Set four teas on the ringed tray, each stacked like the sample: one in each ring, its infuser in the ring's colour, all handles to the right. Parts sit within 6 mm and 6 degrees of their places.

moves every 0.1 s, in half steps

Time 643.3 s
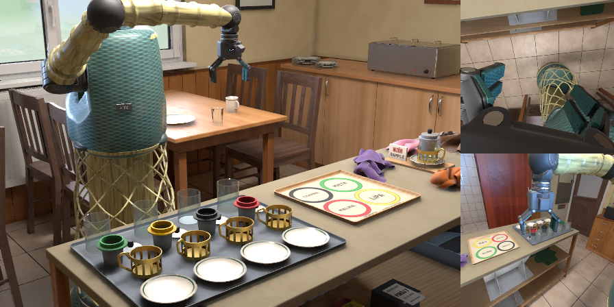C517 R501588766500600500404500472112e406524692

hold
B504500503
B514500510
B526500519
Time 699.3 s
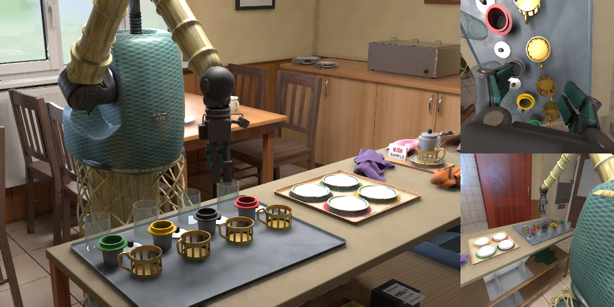C517 R495620594501600500516500401092e433483661

R505500503 B500500551
R505500503 B500500559
R503500504 B500500559
B500500551
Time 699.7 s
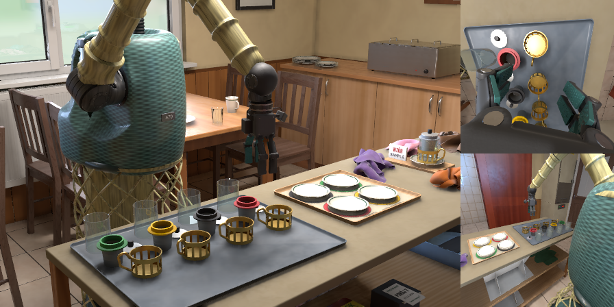C517 R524620611500600500532500405092e450483666

B500500537
R498500498 B500500519
R495498497
hold
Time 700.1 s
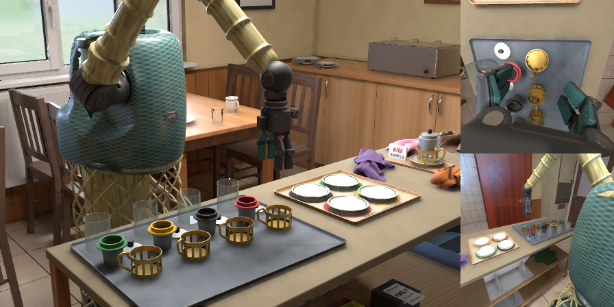C517 R531620617500600500537500407092e457483669

R498500498
hold
hold
hold
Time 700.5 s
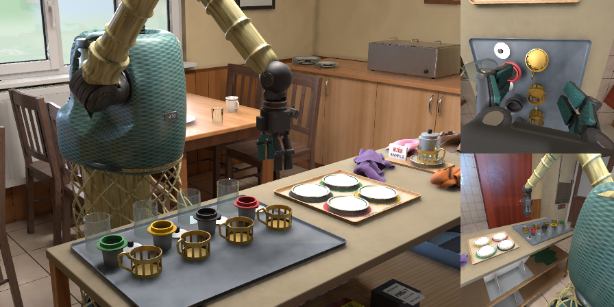C517 R531620617500600500537500407092e456483668

R505504505
R514512510
R518540513
R521572515
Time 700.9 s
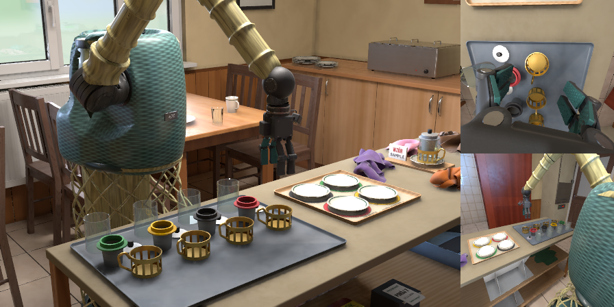C517 R533626619500600500537500407092e460485668

R516600512
R509608507
R503592504
R500566500
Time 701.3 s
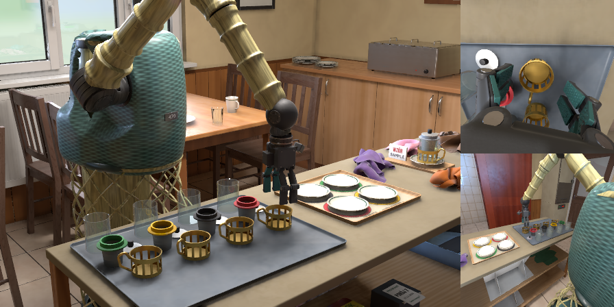C517 R535647620500600500537500407092e470496663

R500538500
R500520502
R500508502
hold
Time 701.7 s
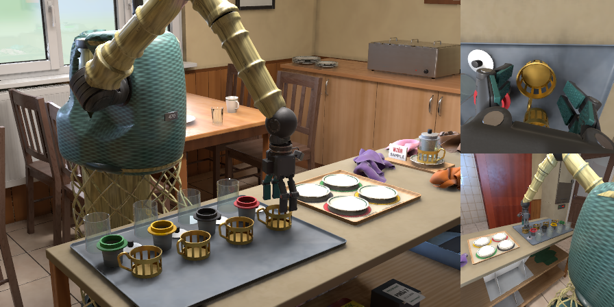C517 R535651620500600500537500407092e472499661

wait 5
R500500502
hold
hold
hold
R498512502
R498524502e515514504
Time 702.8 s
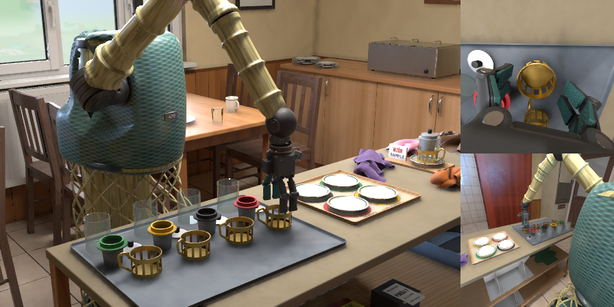C517 R535652620500600500537500407092e472500661

R498526502e516516502
R500520502e512512496
R500514500e507510495
R500512500e506510497
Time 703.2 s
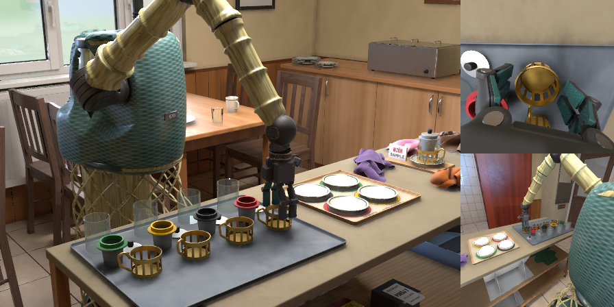C517 R535657620500600500537500407092e475503660

R500510500e504506497
Re502504498
R500502500
R498500500500500500478
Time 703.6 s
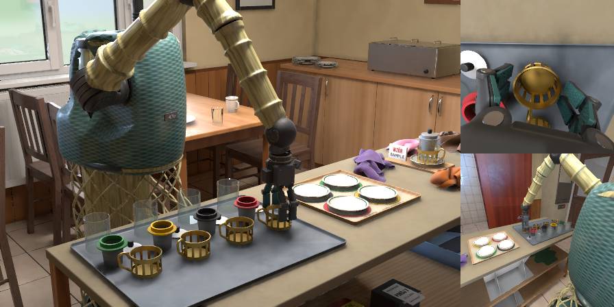C517 R535658620500600500537500407092e476504660

hold
hold
R500500502
hold
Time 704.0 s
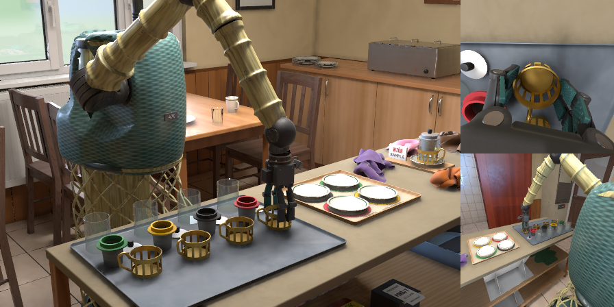C517 R535658620500600500537500407074e475504660

hold
Re497500490
Re486500472
Re478502461
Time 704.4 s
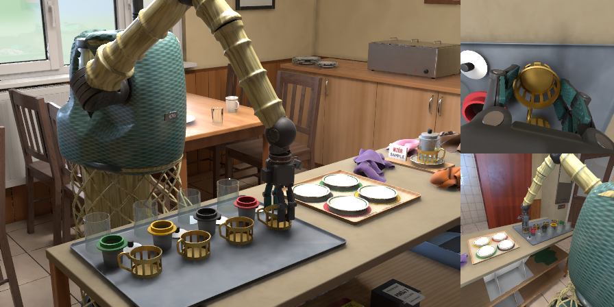C517 R535658621500600500537500407074e474503658

Re475504457
Re473506456
Re473506456
Re473508454
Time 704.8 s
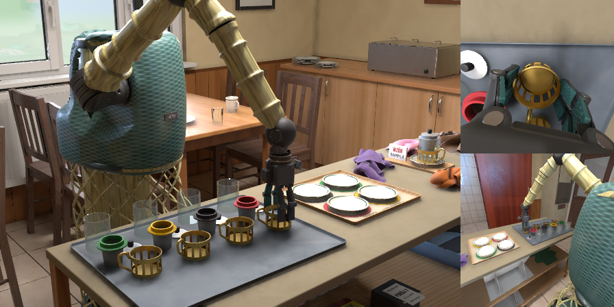C517 R535658621500600500537500407074e469504649

Re473510454
R500502500e473512456
Re473514454
Re470516452
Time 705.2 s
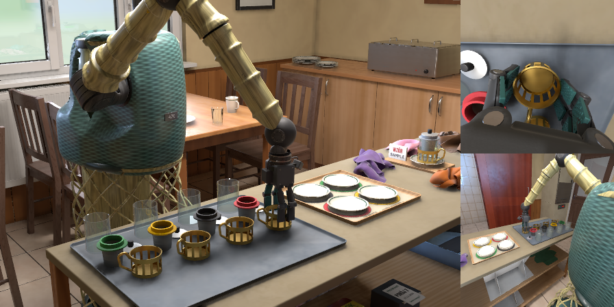C517 R535658620500600500537500407074e463506640

Re470518452
Re470520450
Re470522450
Re470526450
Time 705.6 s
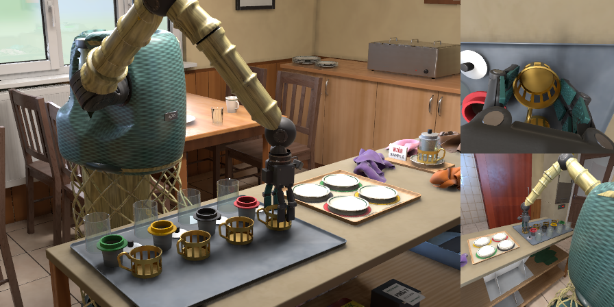C517 R535658620500600500537500407074e457509631

Re468530450
Re468532448
R500502500500498502500e468534448
Re468538448
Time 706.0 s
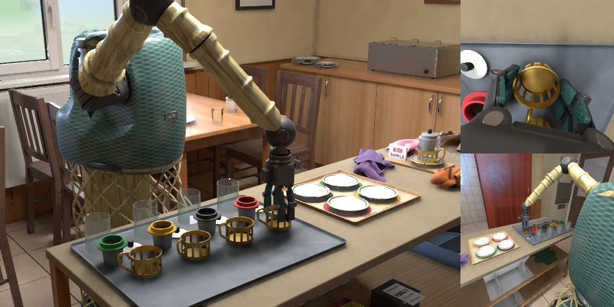C517 R535658620500600500537500407074e450515620

Re466540451
Re466542453
R500504502e466546453
Re466548453
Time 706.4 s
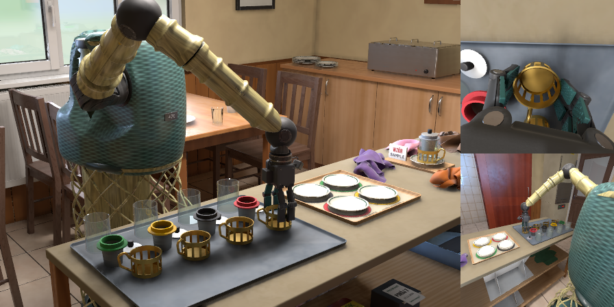C517 R535658620500600499537499407074e443524611

Re469552454
Re469554456
Re469558458
Re470560460
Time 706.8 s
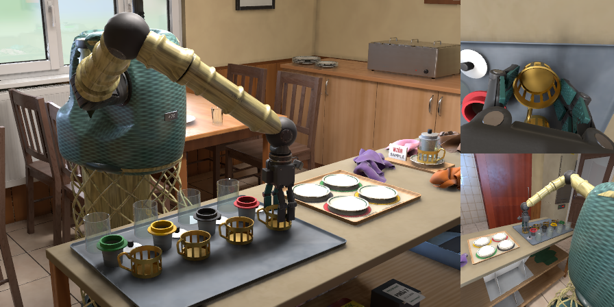C517 R535658620500600499537500407074e436535601

Re470562462
Re474564465
Re477564469
Re475564471
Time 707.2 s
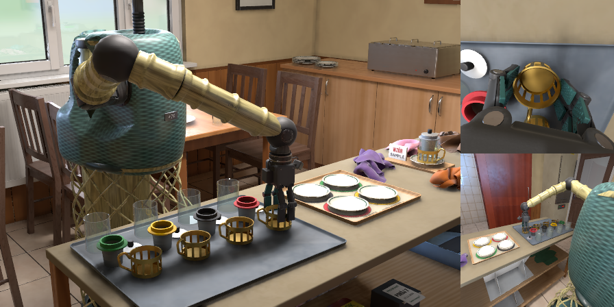C517 R535658620500600499537500407074e430548594

Re478570473
Re480568477
R501504504e481570479
R501498504e486548486
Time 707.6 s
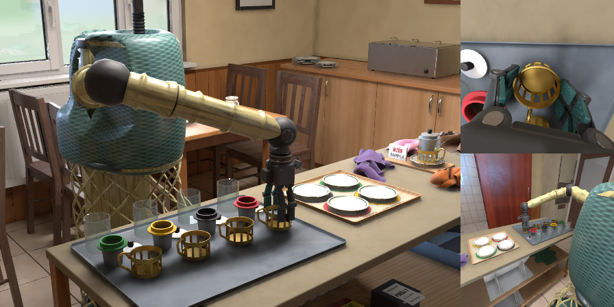C517 R535658620500600500537500407074e425562589

R503486504500502500500e493516495
R516468512500510500500
R532448523500522500500
R548446535500538500500
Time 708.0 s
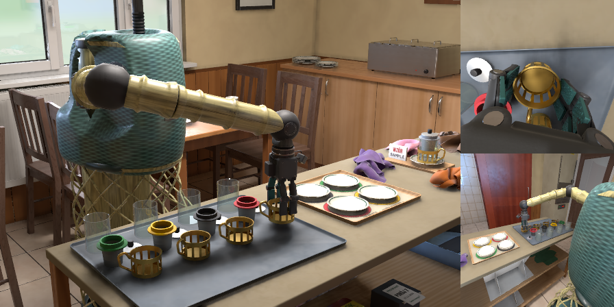C517 R538652622500600500529500404074e427561590

R559458541500554500500e557476526
R563474543500562500500e563484529
R561484541500564500500e563486531
R561488541498564500500e564488533
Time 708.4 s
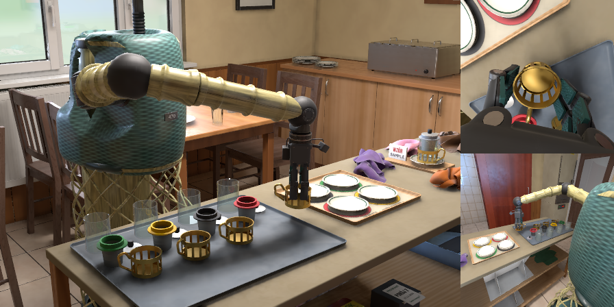C517 R551645631499600500486500401074e440557596

R561490543498566498500e564490535
R561494543500566498500e562488537
R561496541500564498500e561488539
R561496541500564498500e561490541
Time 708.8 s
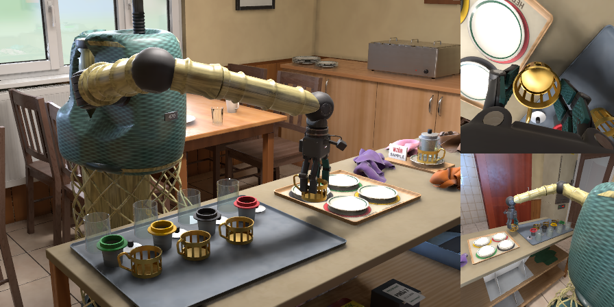C517 R564644640500600500441500420074e454555604

R563496543500566498500e561494543
R561496543500566500500e560494545
R561498543498564500500e558496548
R561498543498564498500e558496550
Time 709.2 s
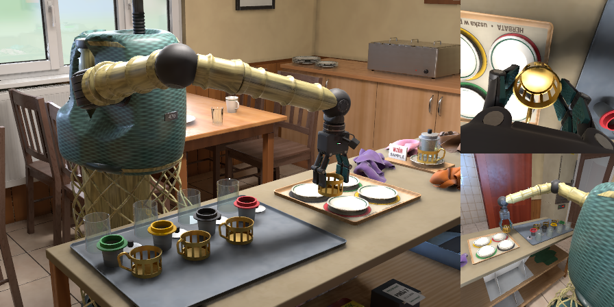C517 R578643649499600500409499458074e468554614

R561498543500564498500e554496550
R561496543500566498500e555498552
R561496541498564498500e553500555
R561498543500564498500e554500559
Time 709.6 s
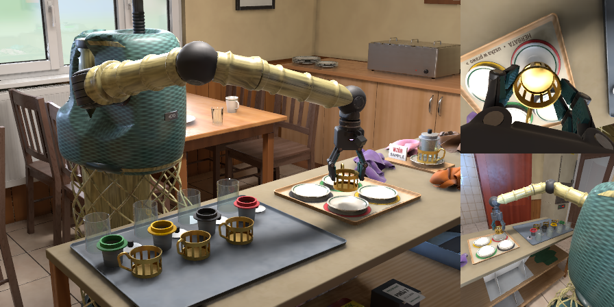C517 R591643658499600500400499505074e480553625

R561498543500566498500e552502561
R561498541500564498500e552506563
R561498541498564498500e551510565
R564500545498564498500e553516571
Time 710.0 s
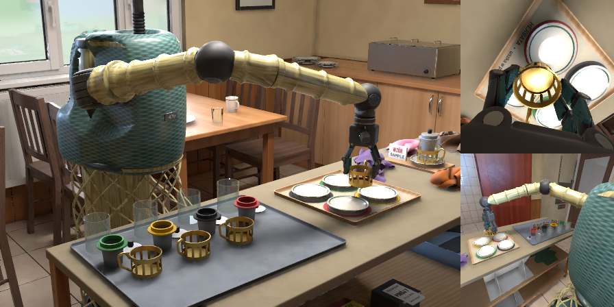C517 R605643667499600500414500552074e492555639

R570504550500560498500e557524580
R566508548500546498500e552532577
R554510538500528498500e540530565
R536510523500512498500e527524544
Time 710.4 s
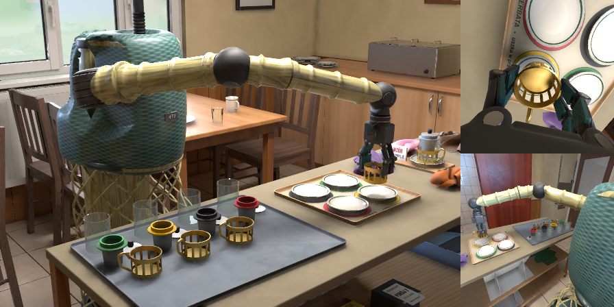C517 R619644677499600500437499578074e503561656

R518512511500504498500e513524518
R507508505e504518501
hold
hold
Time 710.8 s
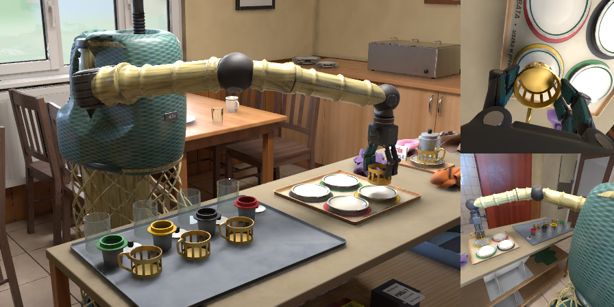C517 R621646678500600500439500579074e505565658

hold
R498512500
R498526500
R500532502
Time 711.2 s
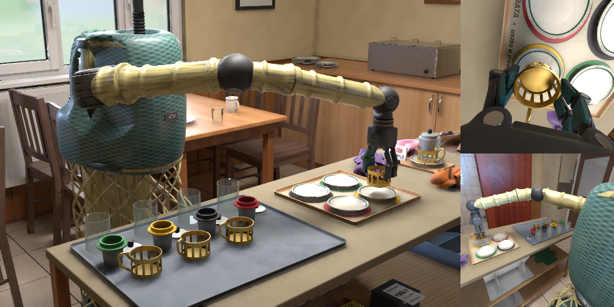C517 R621648678500600500439500579074e505566658

R500528502
R500524502
R498522500
R498518500
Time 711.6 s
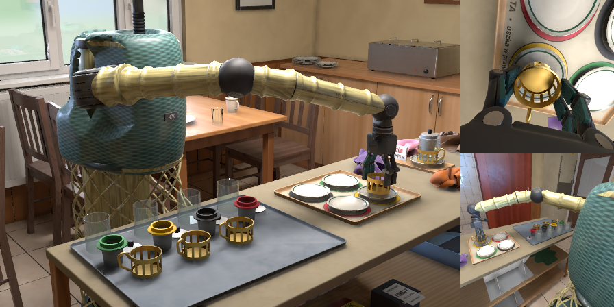C517 R621654679500600500439500579074e506569658

R500514500
R500508500
R500506502500500500518
hold
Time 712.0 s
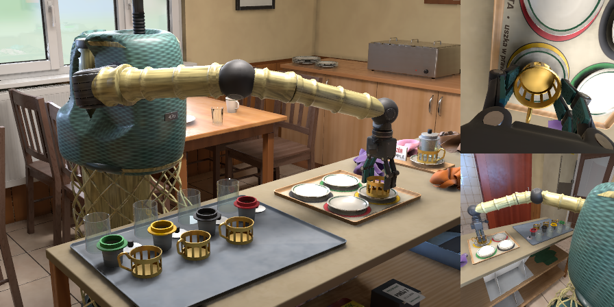C517 R621656679500600500439500579076e506570659

hold
hold
hold
hold
R498490498
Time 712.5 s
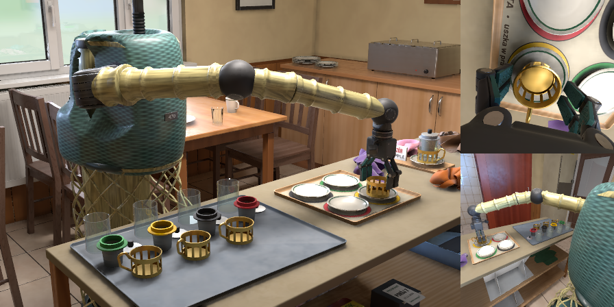C517 R621657679500600500439500579092e506570659

R491478493e491488483
R470464478500492500500e475470455
R446460462500482500500e456454428
R423464445500464500500e439446408
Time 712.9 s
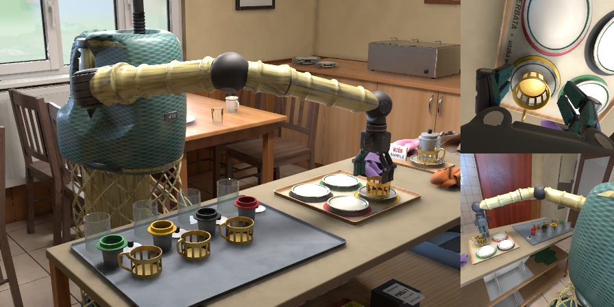C517 R613649673501600500432501573092e500564650

R407476437500446502500e428454400
R403486434500436502500e422466399
R405494434502434502500e421478405
R404498432503432504500e417486410
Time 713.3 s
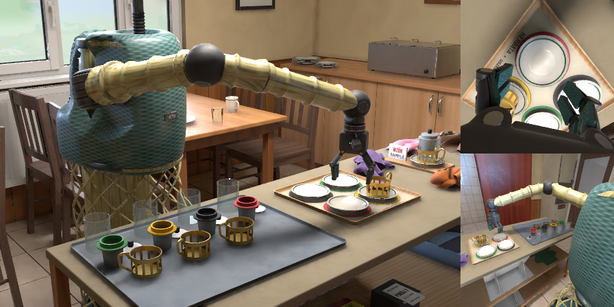C517 R593647659501600500406501534092e484555629

R404500432501432504500e418492417
R405500434500432502500e415498420
R405500434500432502500e411500425
R405500434501432504500e413500433
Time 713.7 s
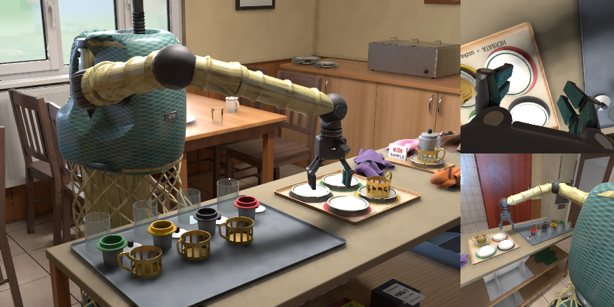C517 R572647645501600499401501484092e465554611

R407500433501432504500e409502437
R407500435500432502500e408504441
R405500436500432502500e404506444
R405500434500432502500e403508448
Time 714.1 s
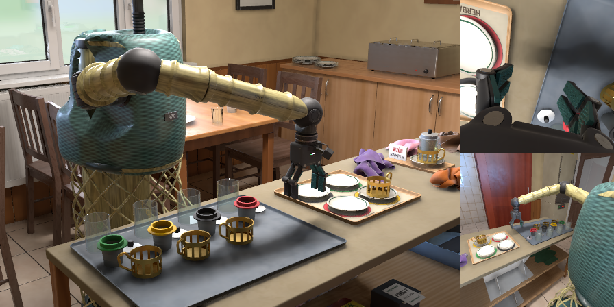C517 R552647631501600499421500438092e444555598

R407502433500434502500e402508454
R407502435500434502500e403510460
R407502435500432502500e401512465
R407500435500432502500e400512469
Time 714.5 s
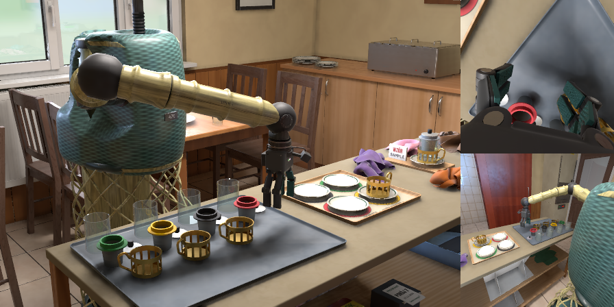C517 R532647617501600500461500408092e422557589

R407502435500436502500e399514473
R405504434500442502500e395516478
R405508436500452502500e400516483
R423512447500470502500e417514488
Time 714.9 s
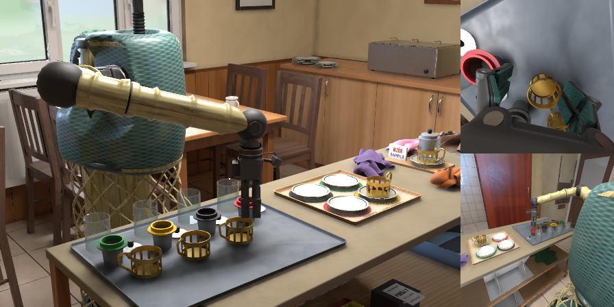C517 R512648603501600500500500400092e399560584

R448512462500486502500e446510494
R473512480e469508497
R489508494
R496506499
